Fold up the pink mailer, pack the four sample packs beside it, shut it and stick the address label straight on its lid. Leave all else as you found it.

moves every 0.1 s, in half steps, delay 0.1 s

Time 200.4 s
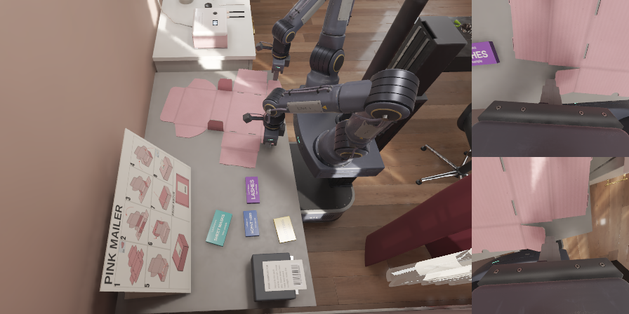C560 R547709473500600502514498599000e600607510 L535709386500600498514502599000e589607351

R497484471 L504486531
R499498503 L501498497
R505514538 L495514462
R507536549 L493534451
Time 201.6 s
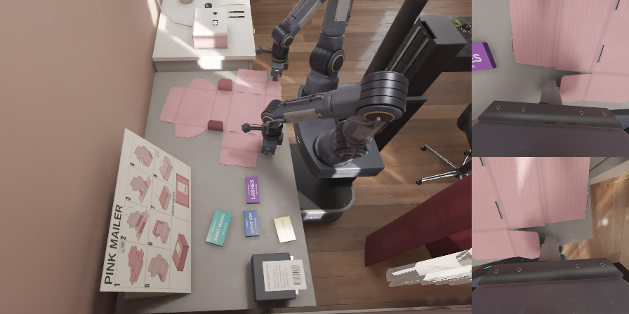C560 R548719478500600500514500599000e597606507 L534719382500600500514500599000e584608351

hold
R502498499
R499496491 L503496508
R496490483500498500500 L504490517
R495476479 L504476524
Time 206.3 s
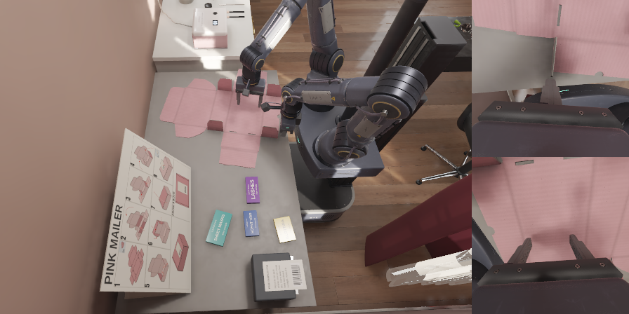C560 R518717439500600500401500514078e563609479 L550712399500600500514500599000e591606352

R501526502498500501500
R501522502e491504487
R501522502
hold
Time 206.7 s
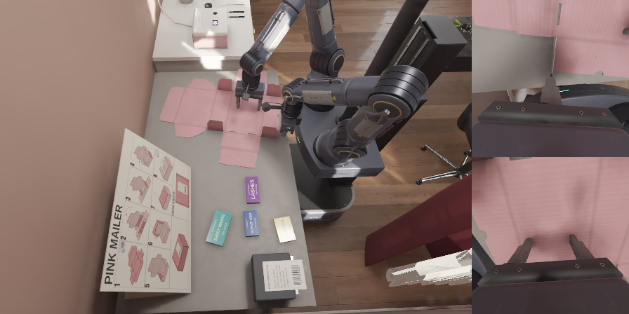C560 R518719439500600500401500514077e562609477 L551712399500600500514500599000e591606352

hold
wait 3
L498498501
L496498501
hold
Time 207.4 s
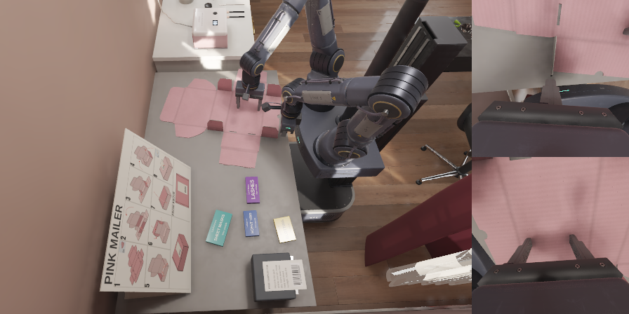C560 R518719439500600500401500514077e562609477 L550712399500600500514500599000e591606352

hold
hold
R503522501 L491500501
R503524501500498500500 L481498501
R503524501500496500500 L480490502
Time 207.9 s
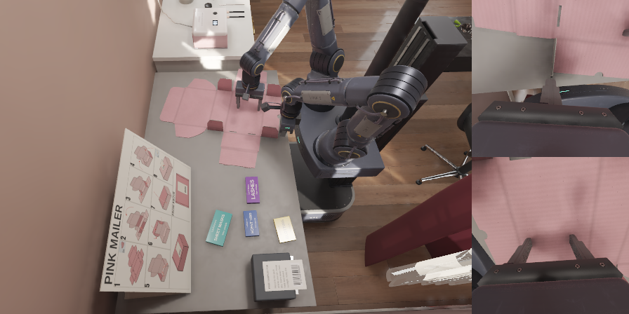C560 R518719439500600500401500514077e562609477 L549712400500600500514500599000e589606353

L482482503
R506524501500494500500 L476474504
L470468506
R506524501500494500500 L461468507
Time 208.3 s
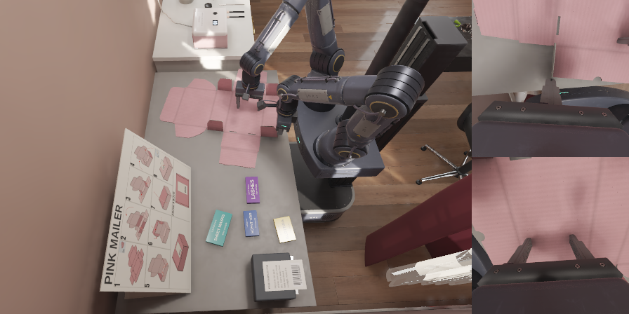C560 R518719439500600500401500513077e562609477 L546708400501600500514500599000e589606353

L457472508
L454480508
L452484509
L451490507
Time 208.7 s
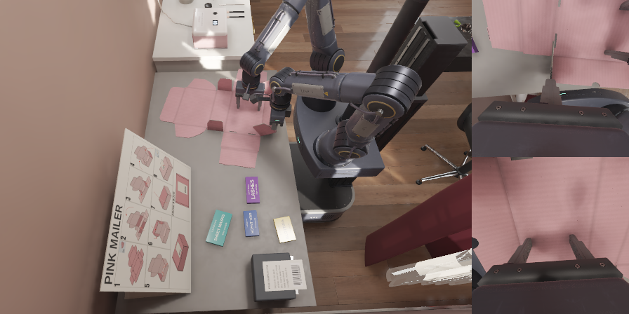C560 R518719439500600499401500513077e562609477 L538702401501600500514500599000e586606354

L451496507
L451502507
L454506508
L456512506
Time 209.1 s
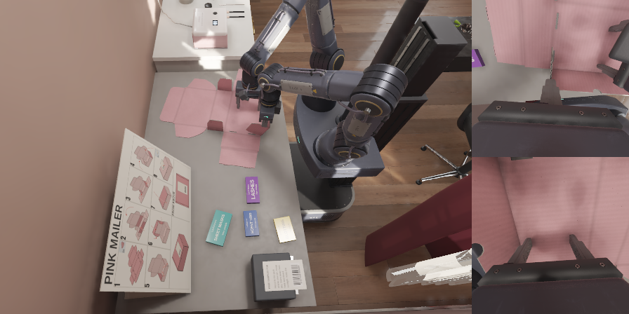C560 R518719439500600499401500513077e562609477 L529701403500600500514500599000e579608356

R504524502500498500500 L459514507
L473512504
R502524503501500502500 L491506501
R501522502501502502500 L503492501
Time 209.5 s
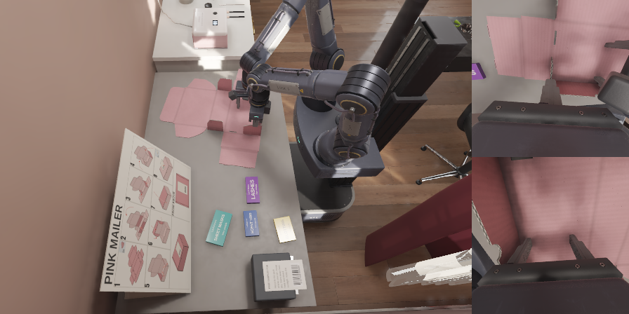C560 R518719439500600499401500513077e562609477 L522703404500600500514500599000e574609357

L507482500
L507484500
hold
L500498500
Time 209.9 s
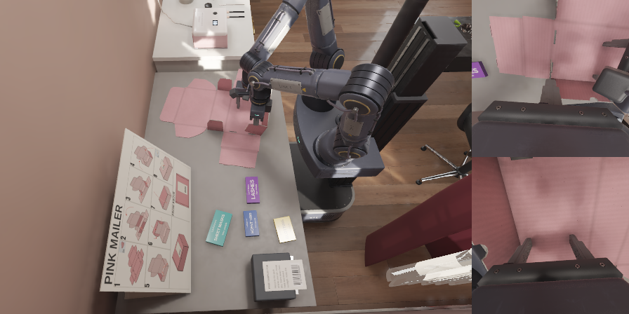C560 R518719439500600500401500513077e562609477 L523700404500600500514500599000e577608357

hold
L497494499
L484470501
L465446505
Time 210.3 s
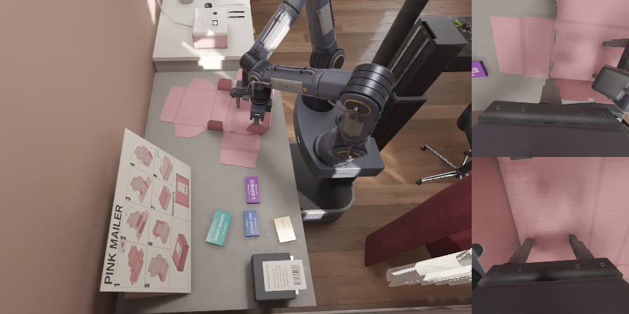C560 R518719439500600500401500513077e562609477 L523699403500600500514500599000e577608357

L432458511
L405486515
L388502514
L388504514
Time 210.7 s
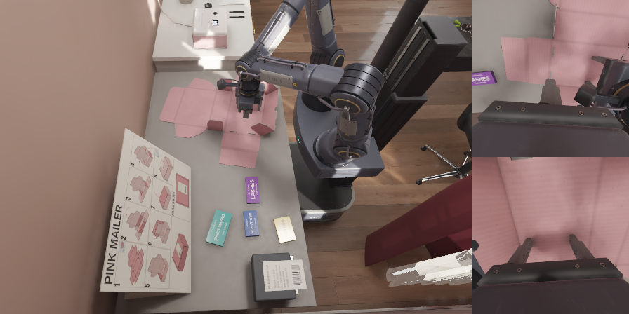C560 R518719439500600500401500513077e562609477 L507692406500600500514500599000e565612361

L390506513
L391506515
L388506514
L395514514
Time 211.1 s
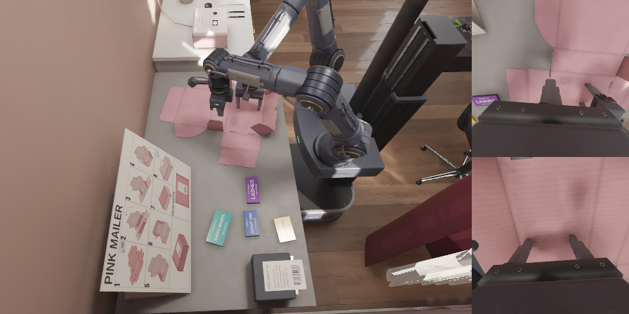C560 R518719439500600500401500513077e562609477 L484693409501600500514500599000e548622370

L424546509
L457578505e456546511
L487584502e473532497
L500576500
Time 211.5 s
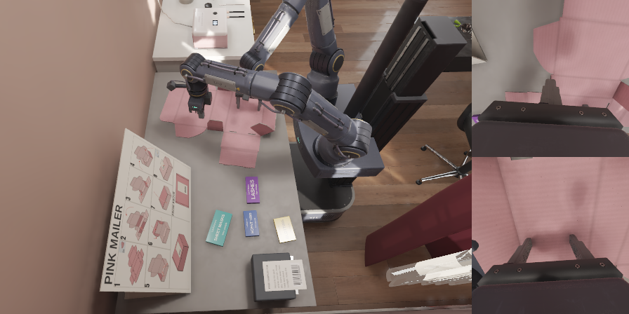C560 R518719439500600500401500513077e563609477 L470704410501600500514500599000e538633374

L504544499
L502514499
hold
hold
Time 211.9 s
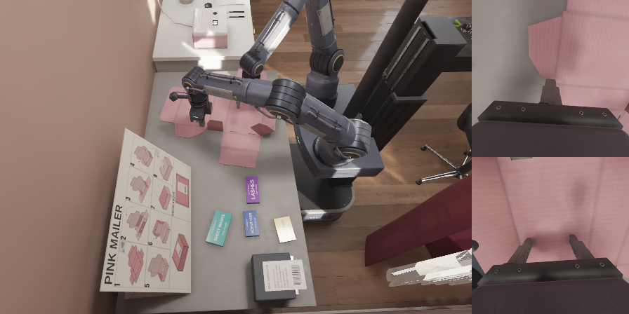C560 R518719439500600500401500513077e563609477 L471712410500600500514500599000e537634373

hold
hold
L503500501
hold
hold
L502500499
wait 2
R499522503500504500500 L512498496
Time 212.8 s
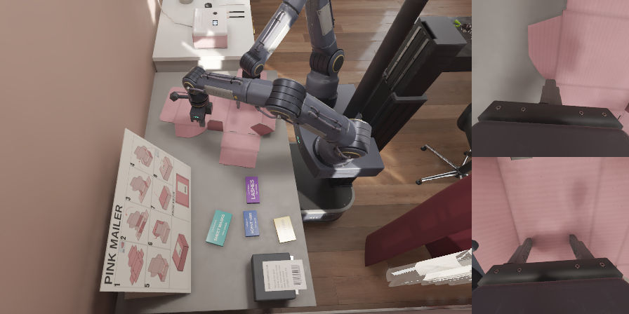C560 R518719439500600500401500513077e563609477 L471712410500600500514500599000e537634373

R499522503500506500500 L521498495
L521490495
R499524503500508500500 L518482497
L525474497
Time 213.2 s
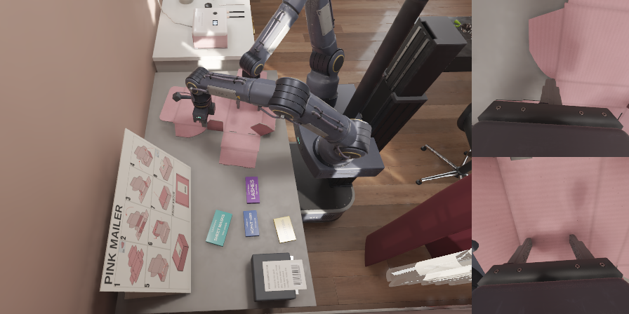C560 R517719439500600500401500513077e563609477 L474711409499600500514500599000e540630371

R498524504 L530474498
R498524504501508502500 L537472497
L542478498
L545484495500500500500
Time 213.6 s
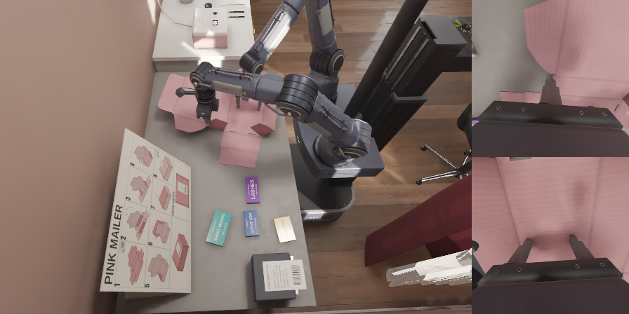C560 R517719439500600500401500514077e562609477 L478705409498600500514500599000e545625369

L545488495500500507500
L544492496502500513500
L544496496501500516500
L543502495503500518500
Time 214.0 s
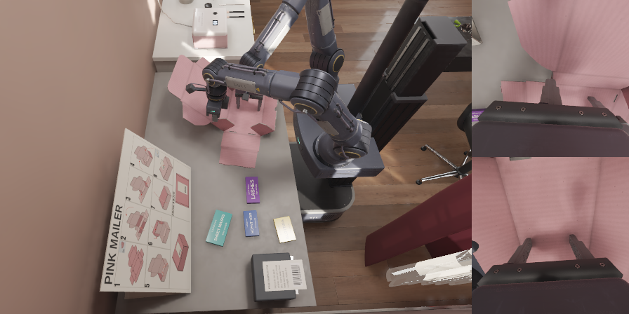C560 R517719439500600500401500514077e562609477 L486701408489599502513500599000e555618365

L543504495503500518500
L541508496501502519500
R499522503500506500500 L538512495502502520500
R499522503500504500500 L538516495503500518500
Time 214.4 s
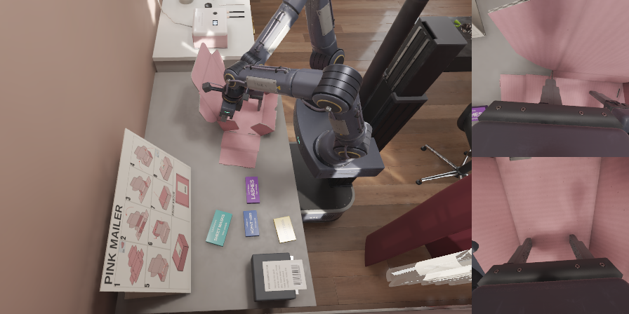C560 R517719439500600500401500514077e562610477 L494701407474597503514500599000e567612361

L535520495502500513500
R502522503500502500500 L522524497500500507500
L507526500
R502524503500500500500 L498522501
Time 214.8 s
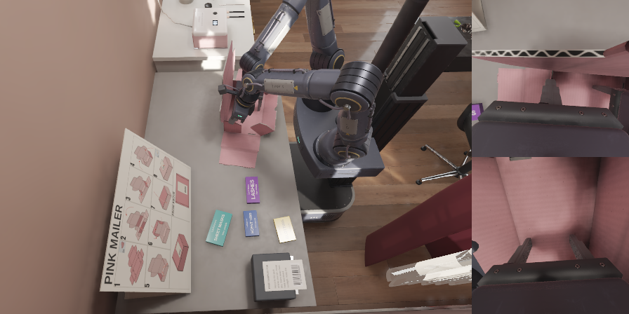C560 R517719439500600500401500514077e562609477 L500703407465594504514500599000e572609360

hold
L497522499501500497500
hold
hold
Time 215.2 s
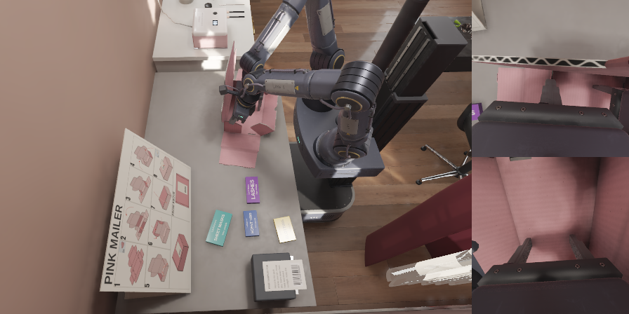C560 R517719439500600499401500514077e562609477 L500703407465594505514500599000e572609360

R502498503
R505470504501500502515
R510428508
R518398512
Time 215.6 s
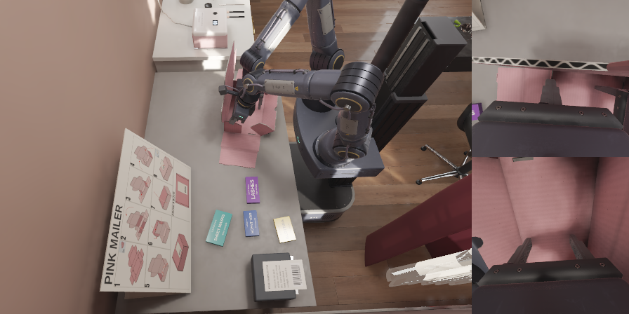C560 R519712440499600500401499514078e567608481 L500703407466594505514500599000e572610360

R526394516
R533398523501500502500
R550426543501500509500
R563458563503500518496
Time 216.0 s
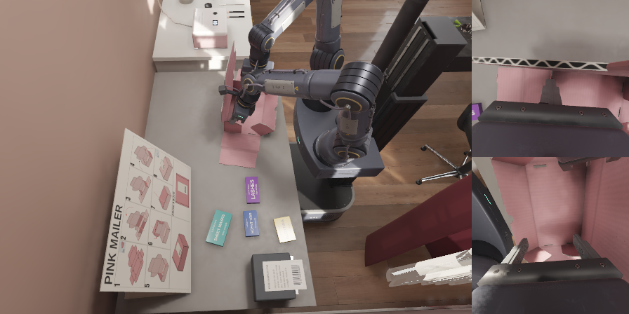C560 R526692445496600500401496514092e582604493 L500703407466594505514500599000e572609360

R566490571504500519500
R557516565504500517500
R534542545
R509556520
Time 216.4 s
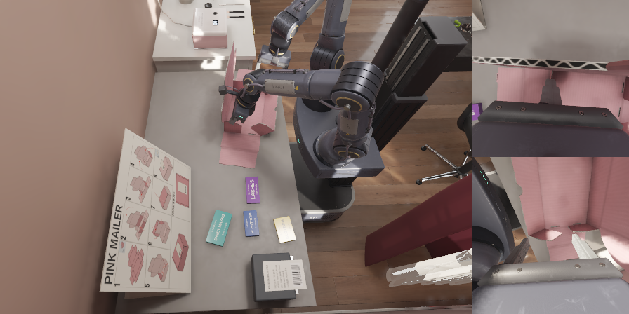C560 R537694458484599502402484513088e598607507 L500703407466594505514500599000e572609360

R497542507
R498516501500500500500
R500502500
hold
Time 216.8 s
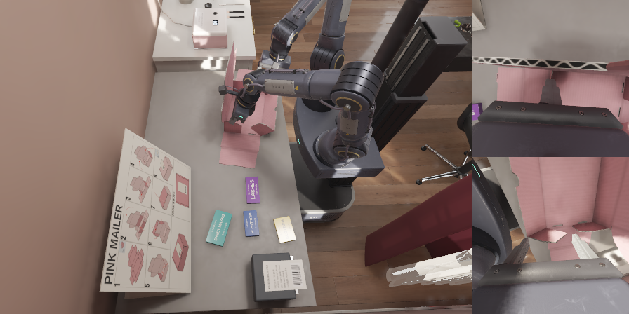C560 R537700459484599502402484513088e596606506 L500703407466594505514500599000e572609360

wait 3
R497502499
R496502501
hold
hold
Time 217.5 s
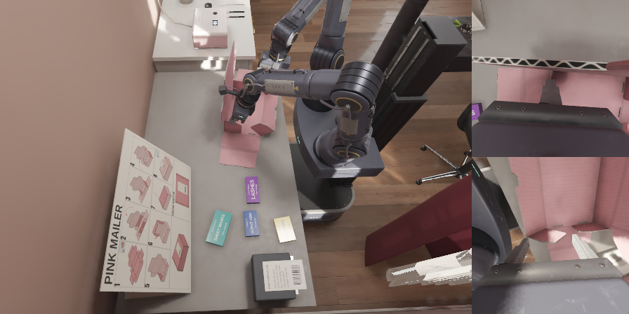C560 R537700459484599502402484513088e596606506 L500703407466594505514500599000e572609360

hold
R488504501
R478506503
R482504503
R490500500
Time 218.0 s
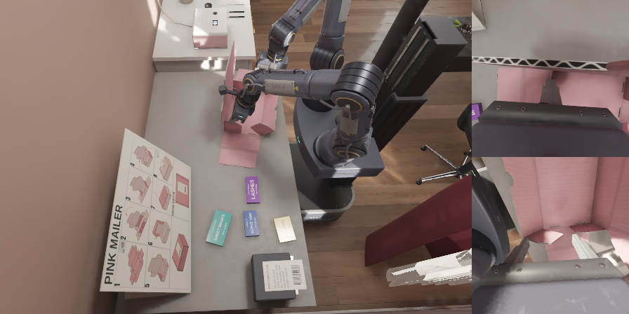C560 R534701459485599502402484513088e594606504 L500703407466594505514500599000e572609360

R484496501
R472492502500502500492
R466492504
R463496503500500500484
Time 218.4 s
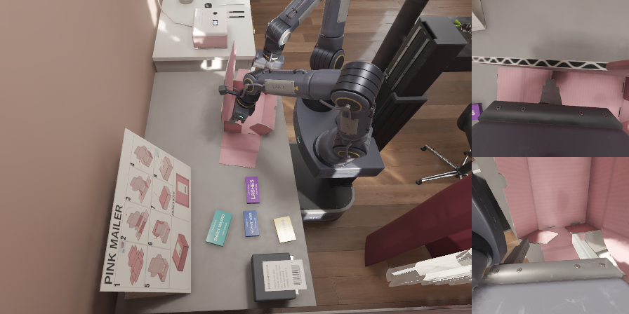C560 R529699460485599502402485514088e592605502 L500703407466594505514500599000e572609360

R463502503499500496500
R466508504498500490484
R469514504498500487500
R469518504498500487500
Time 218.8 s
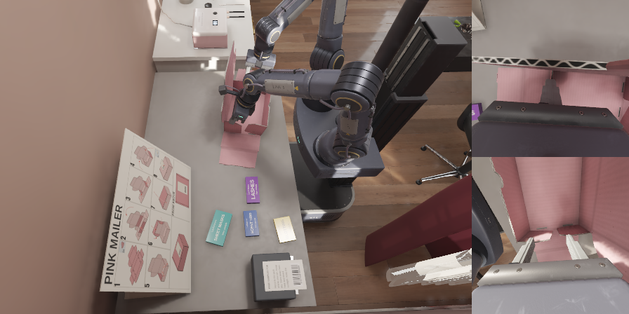C560 R522701460491600501401491514065e584605498 L500703407466594505514500599000e572609360

R471520503499500488500
R473522504499500491500
R487520502499500496500
R497518499
